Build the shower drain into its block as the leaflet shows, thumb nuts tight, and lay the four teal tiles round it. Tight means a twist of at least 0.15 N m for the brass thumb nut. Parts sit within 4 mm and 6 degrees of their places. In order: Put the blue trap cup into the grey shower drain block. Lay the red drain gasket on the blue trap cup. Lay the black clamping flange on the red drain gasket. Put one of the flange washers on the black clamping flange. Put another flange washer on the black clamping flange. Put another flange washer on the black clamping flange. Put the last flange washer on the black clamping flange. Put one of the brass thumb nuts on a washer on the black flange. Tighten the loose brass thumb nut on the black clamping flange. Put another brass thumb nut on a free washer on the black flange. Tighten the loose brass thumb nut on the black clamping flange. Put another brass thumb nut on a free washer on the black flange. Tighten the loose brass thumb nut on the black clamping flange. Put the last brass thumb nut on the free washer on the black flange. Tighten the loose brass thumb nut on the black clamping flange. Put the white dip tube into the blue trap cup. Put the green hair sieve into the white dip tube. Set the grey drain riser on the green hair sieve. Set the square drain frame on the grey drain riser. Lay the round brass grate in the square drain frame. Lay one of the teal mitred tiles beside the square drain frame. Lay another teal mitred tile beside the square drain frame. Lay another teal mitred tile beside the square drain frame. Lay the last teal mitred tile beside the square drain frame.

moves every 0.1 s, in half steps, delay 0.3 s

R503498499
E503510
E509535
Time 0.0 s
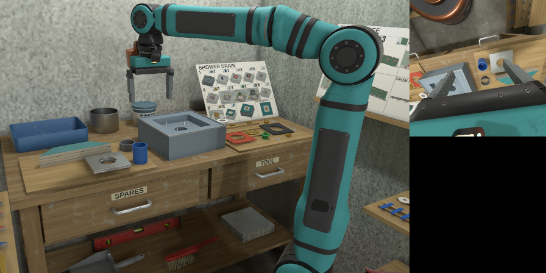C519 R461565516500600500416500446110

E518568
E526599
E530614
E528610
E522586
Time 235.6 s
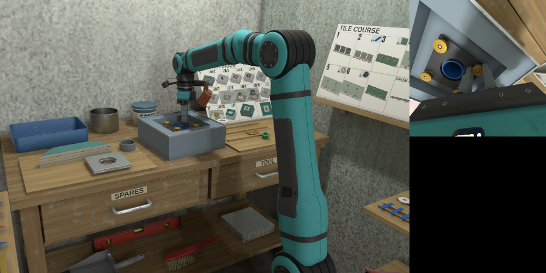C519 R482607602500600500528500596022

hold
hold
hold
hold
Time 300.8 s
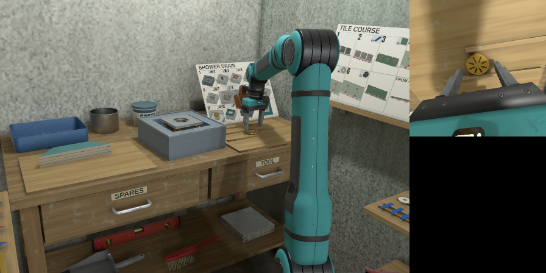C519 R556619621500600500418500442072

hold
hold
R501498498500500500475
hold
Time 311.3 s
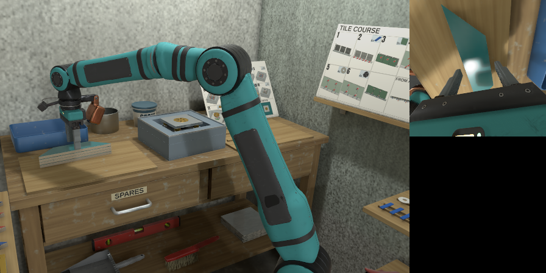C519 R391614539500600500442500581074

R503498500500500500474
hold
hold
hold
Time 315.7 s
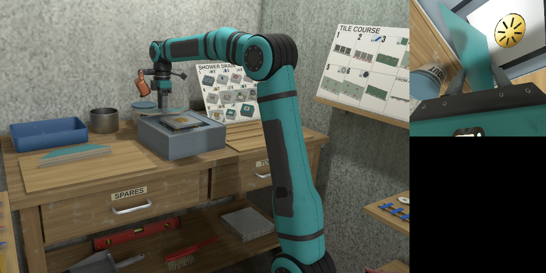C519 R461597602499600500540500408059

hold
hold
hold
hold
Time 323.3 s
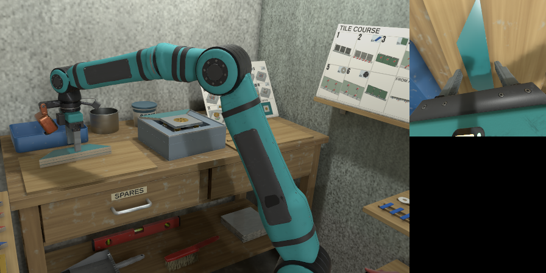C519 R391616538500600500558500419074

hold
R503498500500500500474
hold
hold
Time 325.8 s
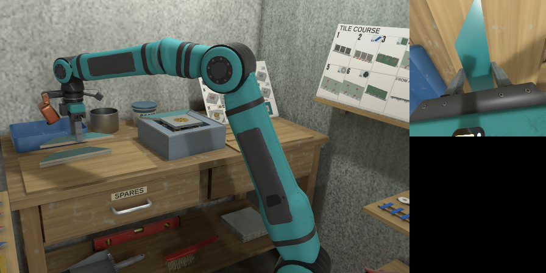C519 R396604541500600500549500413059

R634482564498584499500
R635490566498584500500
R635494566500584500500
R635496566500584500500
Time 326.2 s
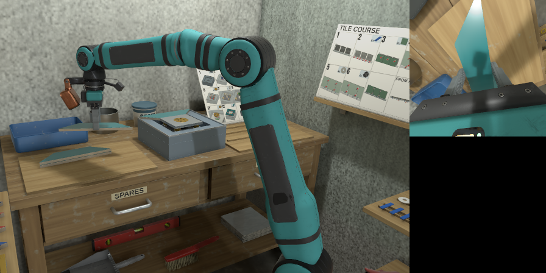C519 R414597550499600499510499401059

R634496564500584498500
R635498565497584499500
R629498561497580499500
R619500558499574498500
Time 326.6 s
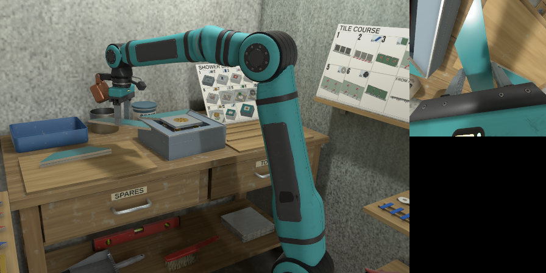C519 R435597560498600499465498406059

R597502547499560498500
R575504535500546497500
R546504521500528500500
hold
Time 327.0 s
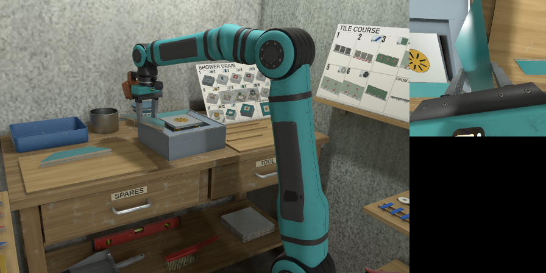C519 R454597570498600498429497429059

R510498503500506500500
hold
hold
hold
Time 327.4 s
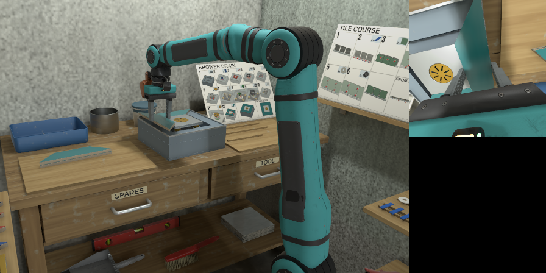C519 R461598573498600498419497441059

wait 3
R500498497
hold
hold
R501496498
hold
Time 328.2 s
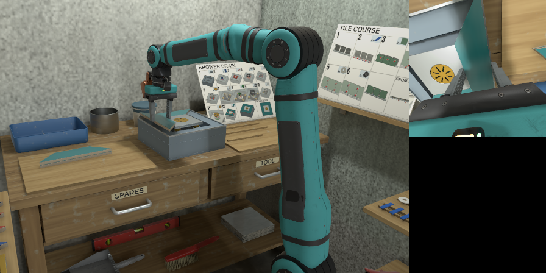C519 R461598573498600498419497442059

hold
R503496500503500495500
R501498498509500491500
R501502498510500490500
R501504498509500491500
R503508500505500493500
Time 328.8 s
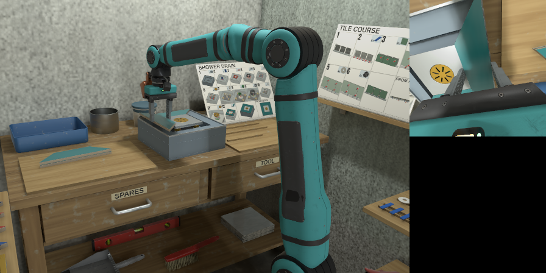C519 R461599573499600498418499442059

R503510500
R503512500
R501510498
R501506498
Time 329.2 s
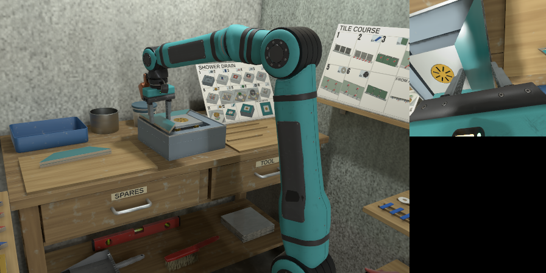C519 R461600573504600503419505442059

hold
hold
hold
R503498500500500500514
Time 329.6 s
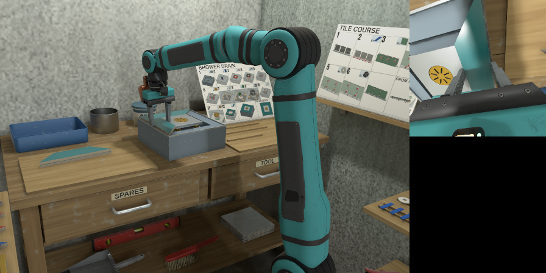C519 R461602573505600503419505442059

R503498500500500500509
hold
hold
hold
R501498498
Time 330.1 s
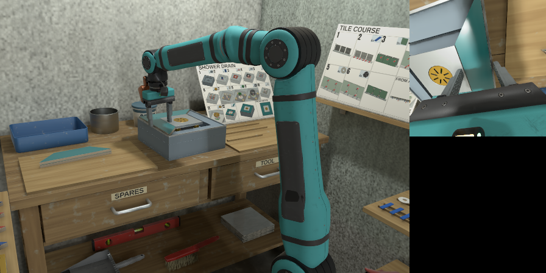C519 R461602573505600503419506442068

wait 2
R493484495500504500500
R481472489502512501500
R454468475502530501500
R423476460502550504506
R397486447502566504500
R380492440502576505500
R374494434500582504500
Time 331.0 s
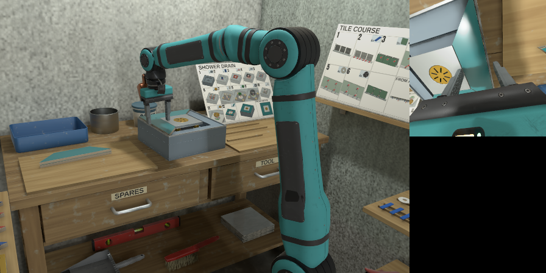C519 R457599571505600503414506449068

R372494434501584504500
R371496431499584504500
R371498432500584506500
R369500433500584506500
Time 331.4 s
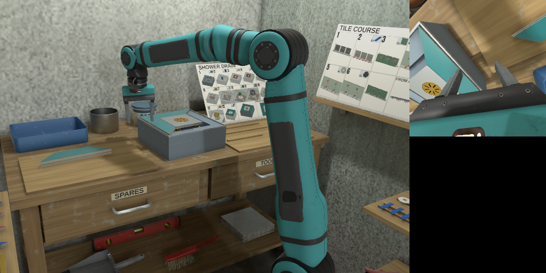C519 R442598564504600503402504481074

R370502433501586506500
R372508433499586504500
R374516434500584504500
R382530439497576504500
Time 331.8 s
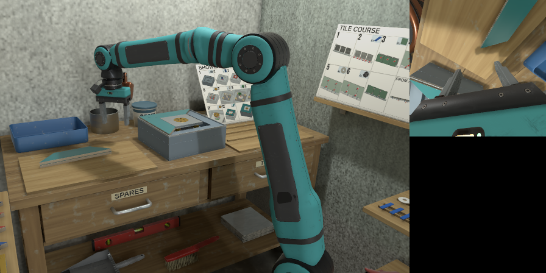C519 R419598552502600502405502532074

R396542446498566504500
R426550461498550504500
R453550474499532501500
R477536486499516502500
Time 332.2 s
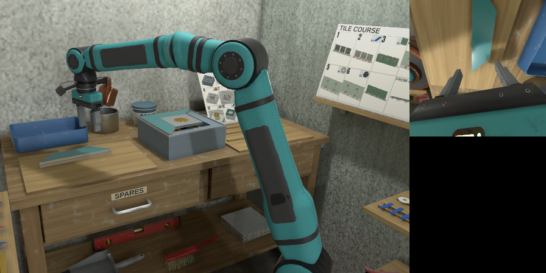C519 R399601542501600501428500569074

hold
hold
hold
hold
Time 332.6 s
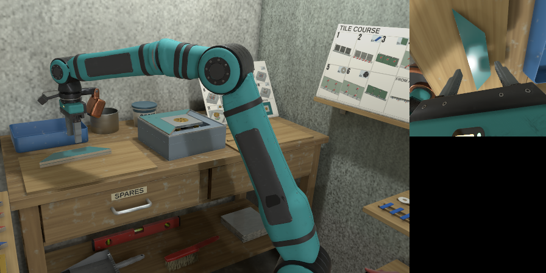C519 R391608538501600500441500581074

R503512500
R502528501
R502546501
R502552501
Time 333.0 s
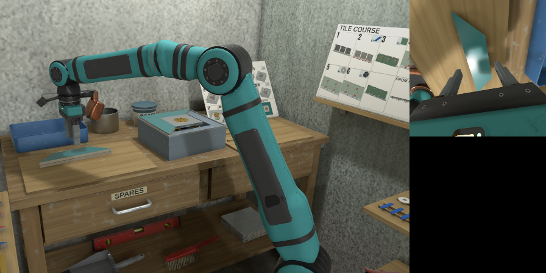C519 R391609538500600500442500581074

R503548500
R503538500
R503524500
hold
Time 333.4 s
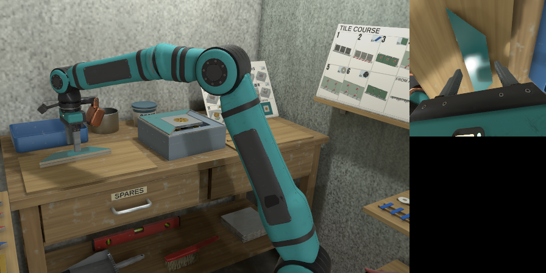C519 R391616538500600500441500581074

hold
hold
R502498501500500500474
hold
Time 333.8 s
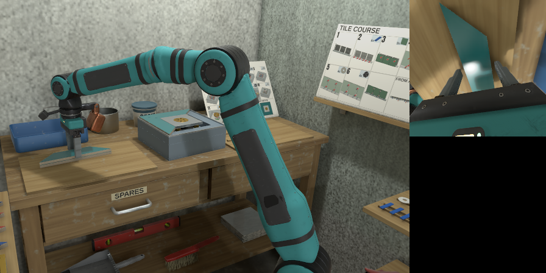C519 R391620538500600500441500581074

hold
hold
hold
hold
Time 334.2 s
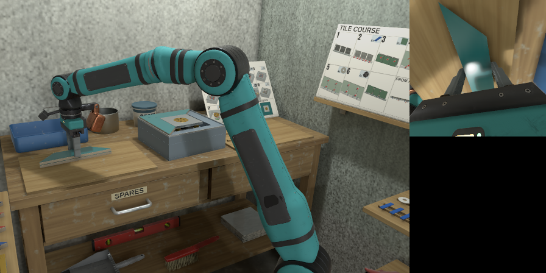C519 R391621539500600500441500581059

R503494500
R503486500
R503476500
R503468500
R502466497
R501472498
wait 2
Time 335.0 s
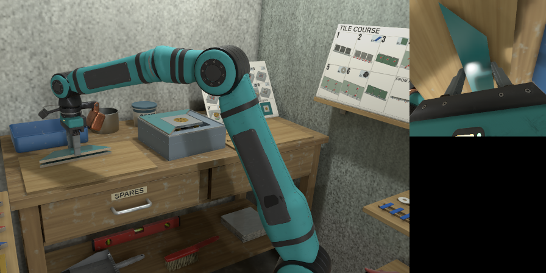C519 R391618539500600500442500581059

R503494500
hold
hold
hold
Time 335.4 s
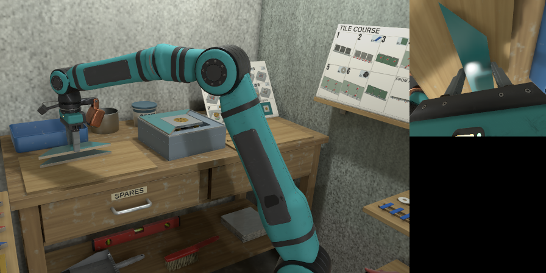C519 R391616538500600500441500581059

R506472499
R513448502
R533420509
R562408517
R593412525
R620428532
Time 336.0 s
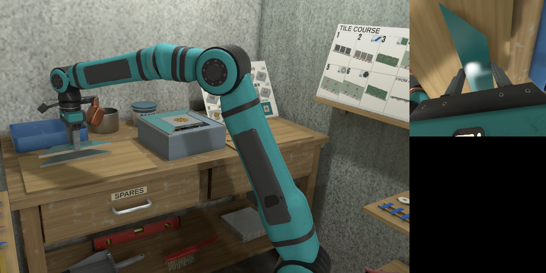C519 R391613538500600500441500581059

R638448538
R646468541
R650480542
R652490543
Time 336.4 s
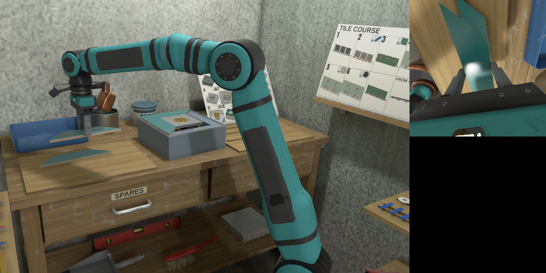C519 R405600543500600500441500581059

R653494541
R654496542
R654496542
R654496542
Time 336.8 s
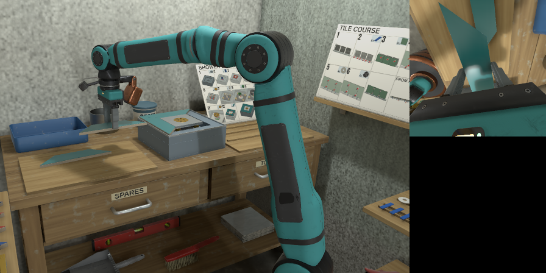C519 R428597549500600500441500581059

R653496544
R653496544
R653496544
R653498541
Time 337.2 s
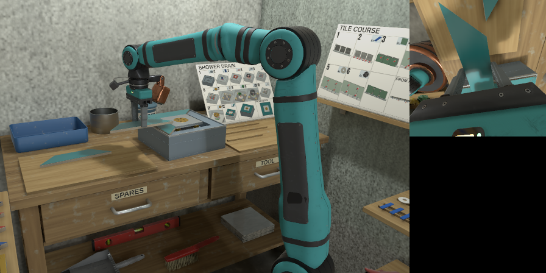C519 R451597556500600499441500581059

R647500539
R636502537
R613504532
R586504525
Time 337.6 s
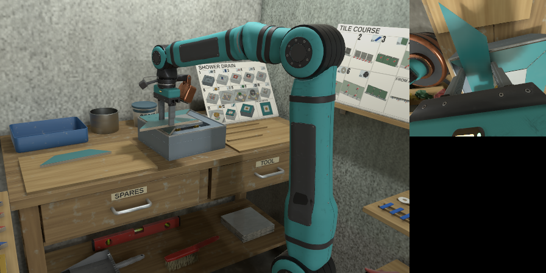C519 R474597563499600499441500581059

R554504514
hold
hold
hold
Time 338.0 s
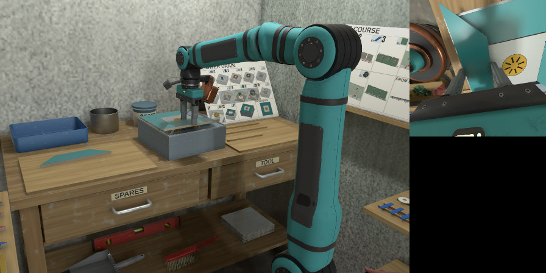C519 R491598567500600499442500581059

hold
R501498498505500504500
R501500498510500507500
R501502498511500508500
R501506498510500507500
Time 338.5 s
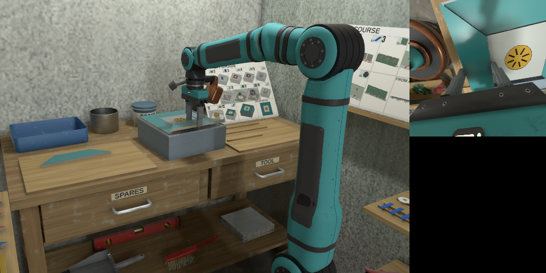C519 R493598568500600500441500581059

R501508498
R501510498
R501512498
R501510498
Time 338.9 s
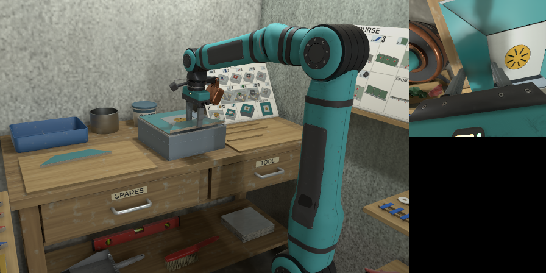C519 R493599568496600505442494581059

R501506498
R501502498
hold
hold
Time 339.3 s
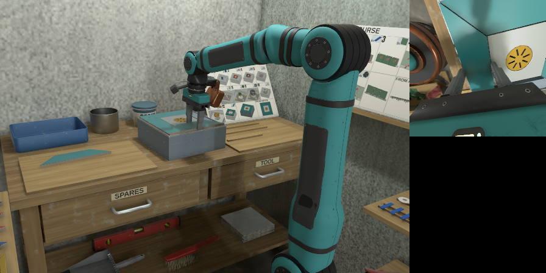C519 R493602568496600506442493581059

hold
R501498498500500500514
R501498498500500500508
hold
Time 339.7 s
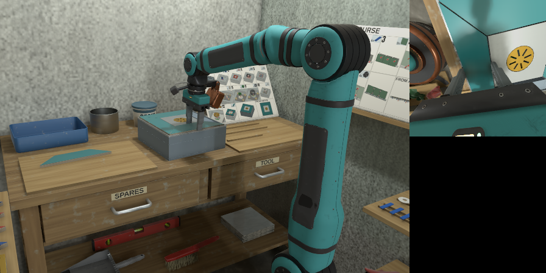C519 R493602568496600506442493581059

hold
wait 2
R491484496
R477470491
R444468482
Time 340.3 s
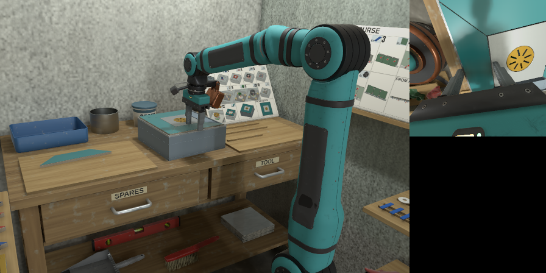C519 R493602568496600506442493581067

R409474472498500499507
R381484464
R362490460
R354496457498500499500
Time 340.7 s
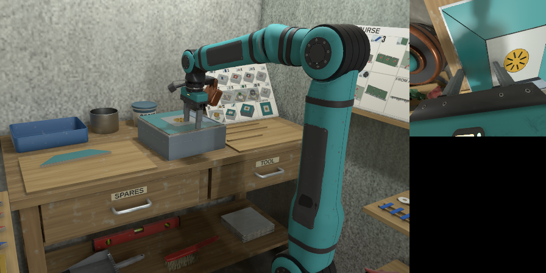C519 R489599567496600506442493581067

R352496455497500500500
R351498454496500499500
R351498454
R351498454
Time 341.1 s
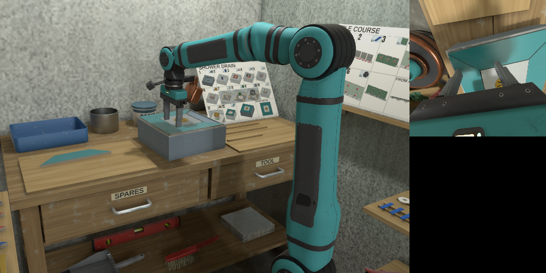C519 R468597561497600505442494581074

R352498456497500500500
R352498456497500500500
R352498456496500499500
R352500456
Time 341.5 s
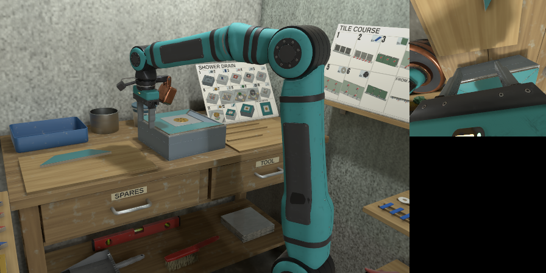C519 R445597554498600504442496581074

R352504456
R352512456497500500500
R357522456497500500500
R369540460
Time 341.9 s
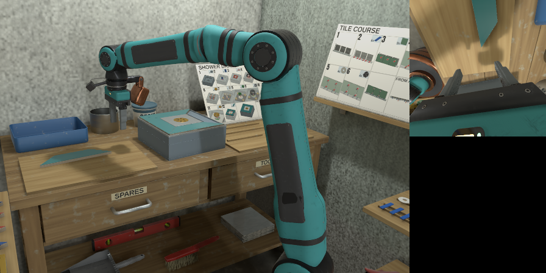C519 R422597547499600502442498581074

R387556466498500499500
R420564475
R450562484
R477542491499500502500
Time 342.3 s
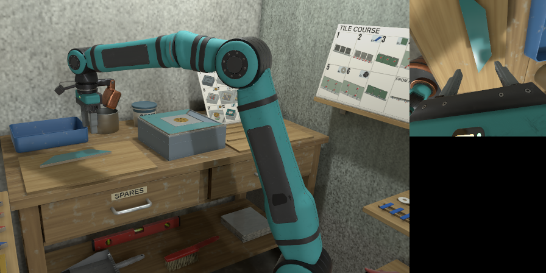C519 R400602541500600501442499581074

hold
R498506499
hold
hold
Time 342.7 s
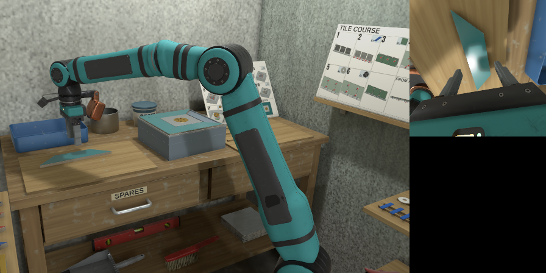C519 R391610539501600501442500581074

hold
R503512500
R504528498
R504546498
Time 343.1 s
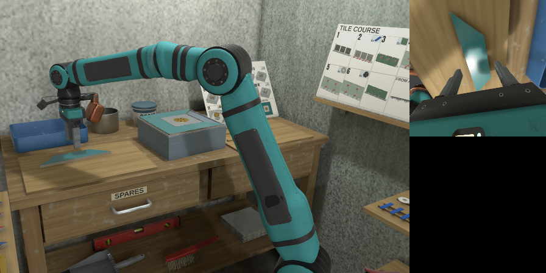C519 R391611538500600500442500581074

R504554498
R503548500
R503538500
R503524500
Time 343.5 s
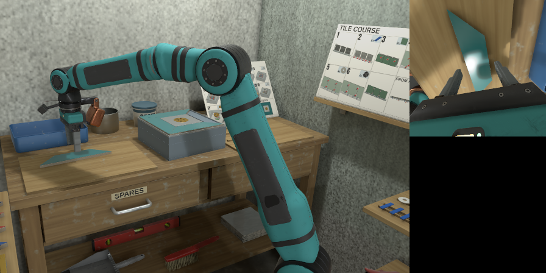C519 R391616538500600500442500581074

R503512500
hold
hold
R503498500500500500474
